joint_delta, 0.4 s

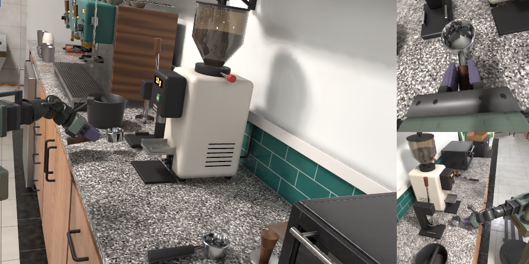R joints -99 33 33 -43 -49 -126, 50 595 66, 40 73 -55, 88 -48 1, 23. Torso joints 596. Base. Camera 1152 -336 583, -54 78 -30, 78 60 15

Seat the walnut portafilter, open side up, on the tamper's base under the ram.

R500499499490508510477 T498 B463520500
